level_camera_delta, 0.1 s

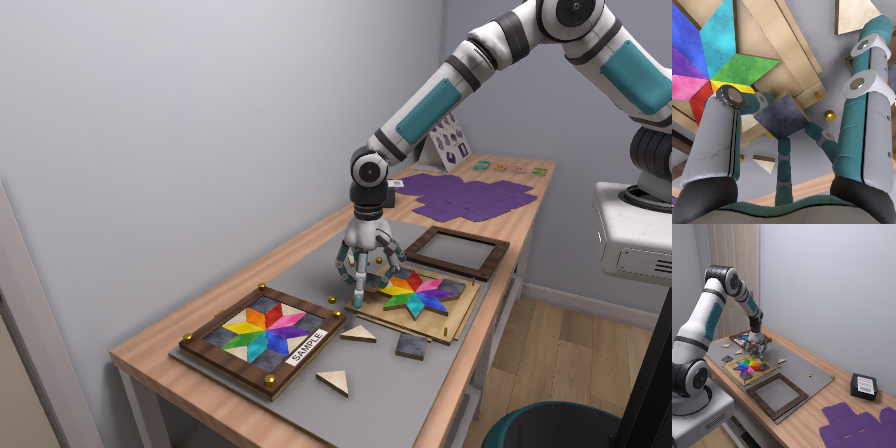R 57 452 741, 0 100 1, -84 -1 54, 56, tips 0 -35 147, 106 -34 135, 21 29 146, -21 30 146, -105 -34 135. Base. Camera 520, -1 40 92, 100 3 0

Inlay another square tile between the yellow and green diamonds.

R497505489499500500497t500502500i502499498m499499500r500499500l500500500
